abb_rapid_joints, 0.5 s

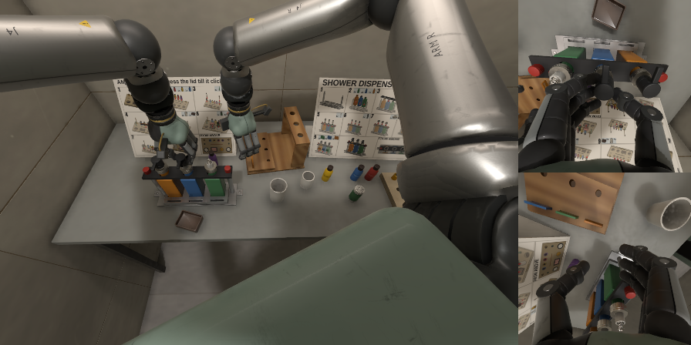R joints 114 29 -125 99 -65 18 -27, 549 -180 167, -1 0 -100, -100 -8 1, 45, tips 0 -32 145, 23 30 146, 0 30 146, -23 30 147. L joints 114 6 -114 88 -70 20 56, 556 8 212, 7 3 -100, 41 91 5, 19, tips 0 18 145, 23 -15 145, 0 -18 147, -23 -11 145. Torso joints 751. Base. Head -26 55. Camera 121 -33 666, 51 -25 -82, -43 -90 0
T_ROB_R: MoveAbsJ [114.4,28.5,-124.5,98.8,-64.9,17.9,-26.8], vmax, fine, tool0;
T_ROB_R: g_MoveTo 44.7;
T_ROB_R: Set_thumb [0.0,-32.2,144.5];
T_ROB_R: Set_index [23.0,30.1,146.4];
T_ROB_R: Set_middle [0.0,30.2,146.4];
T_ROB_R: Set_ring [-23.0,30.3,146.7];
T_ROB_L: MoveAbsJ [113.8,6.3,-114.3,88.1,-70.1,20.0,56.5], vmax, fine, tool0;
T_ROB_L: g_MoveTo 18.8;
T_ROB_L: Set_thumb [0.0,18.0,144.6];
T_ROB_L: Set_index [23.0,-14.8,145.4];
T_ROB_L: Set_middle [0.0,-18.5,146.6];
T_ROB_L: Set_ring [-23.0,-11.4,145.0];
Set_torso [750.9];
Set_base [0.0,0.0,0.0];
Set_head [-25.6,55.0];

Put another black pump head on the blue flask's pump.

T_ROB_R: MoveAbsJ [114.4,28.6,-124.5,98.7,-64.9,17.9,-26.9], vmax, fine, tool0;
T_ROB_R: g_MoveTo 44.0;
T_ROB_R: Set_thumb [0.0,-31.8,144.5];
T_ROB_R: Set_index [23.0,30.0,146.4];
T_ROB_R: Set_middle [0.0,30.3,146.4];
T_ROB_R: Set_ring [-23.0,30.7,146.2];
T_ROB_L: MoveAbsJ [111.3,12.4,-112.4,89.0,-66.2,21.8,54.1], vmax, fine, tool0;
T_ROB_L: g_MoveTo 4.0;
T_ROB_L: Set_thumb [0.0,9.0,141.6];
T_ROB_L: Set_index [23.0,-10.7,143.9];
T_ROB_L: Set_middle [0.0,-9.6,143.7];
T_ROB_L: Set_ring [-23.0,-11.3,145.0];
